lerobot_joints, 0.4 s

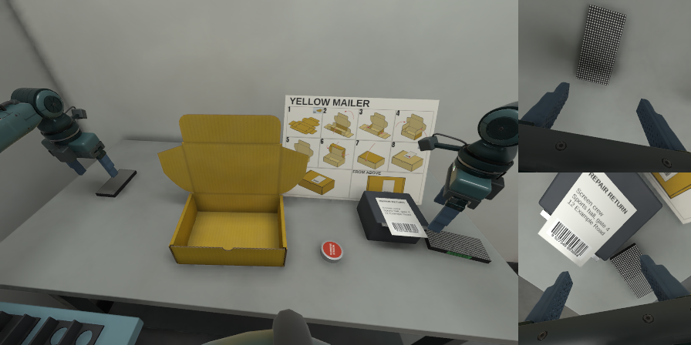R joints 101 63 -102 98 95 -87 -23, 466 -339 122, 1 1 -100, 85 -53 0, 87. L joints 69 64 -57 67 76 -90 1, 524 522 104, 15 0 -99, 2 -100 0, 87. Torso joints 340. Base. Head 7 39. Camera 114 10 479, 77 10 -63, 12 -99 0
{"right_j1.pos": 100.9, "right_j2.pos": 62.8, "right_j3.pos": -101.6, "right_j4.pos": 98.3, "right_j5.pos": 94.7, "right_j6.pos": -86.8, "right_j7.pos": -23.3, "right_grip.pos": 79, "left_j1.pos": 68.5, "left_j2.pos": 63.6, "left_j3.pos": -56.9, "left_j4.pos": 66.7, "left_j5.pos": 75.9, "left_j6.pos": -90.1, "left_j7.pos": 0.7, "left_grip.pos": 79, "t1.pos": 340.1, "forward.pos": 0.0, "left.pos": 0.0, "turn_left.pos": 0.0, "pan.pos": 7.0, "tilt.pos": 39.0}

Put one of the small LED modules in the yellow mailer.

{"right_j1.pos": 97.1, "right_j2.pos": 68.5, "right_j3.pos": -100.7, "right_j4.pos": 88.6, "right_j5.pos": 93.1, "right_j6.pos": -85.5, "right_j7.pos": -52.9, "right_grip.pos": 79, "left_j1.pos": 67.8, "left_j2.pos": 57.8, "left_j3.pos": -57.2, "left_j4.pos": 53.6, "left_j5.pos": 73.7, "left_j6.pos": -84.0, "left_j7.pos": -7.2, "left_grip.pos": 79, "t1.pos": 340.1, "forward.pos": -0.2, "left.pos": -0.2, "turn_left.pos": 0.0, "pan.pos": 7.1, "tilt.pos": 39.0}
